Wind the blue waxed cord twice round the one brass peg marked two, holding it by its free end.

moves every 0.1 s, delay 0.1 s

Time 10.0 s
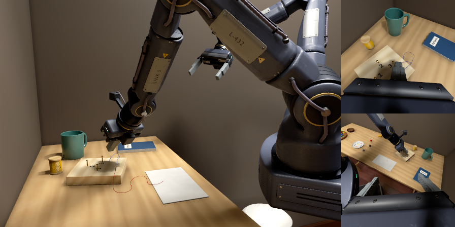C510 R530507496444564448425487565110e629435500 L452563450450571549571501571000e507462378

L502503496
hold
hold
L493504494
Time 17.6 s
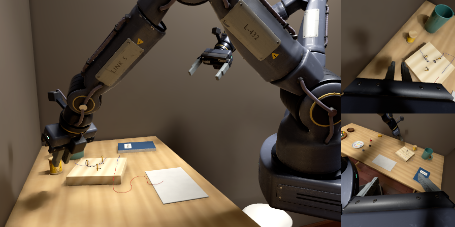C510 R530507496444564448425487565110e629435500 L428560415456581538562497578018e509461371

L500501529490491486500
L500502528491491487506
L501503529491491486500
L501504528491491486500
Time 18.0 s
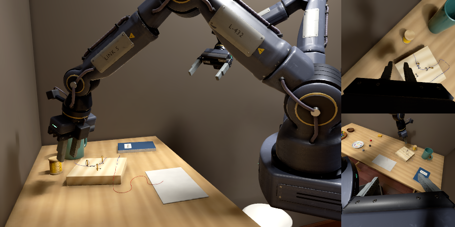C510 R530507496444564448425487565110e629435500 L428561427470593522551496586031e508462396

L502507527491492487500
L503511524492492489500e493536540
L503513520494494491500e497538540
L503511517496496493500e499537536
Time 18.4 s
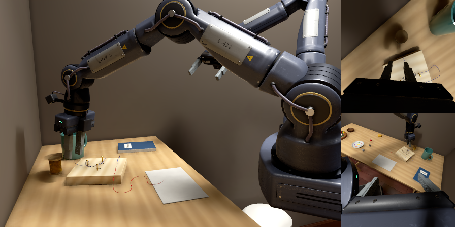C510 R530507496444564448425487565110e629435500 L428564438487599507540499592031e505474413

L502506509498498496500e500524521
L501501503
hold
hold
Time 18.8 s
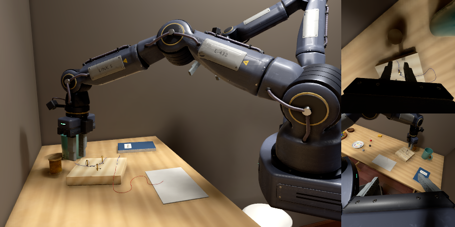C510 R530507496444564448425487565110e629435500 L429567443493600502536500593031e505484423

hold
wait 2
L500499498
hold
hold
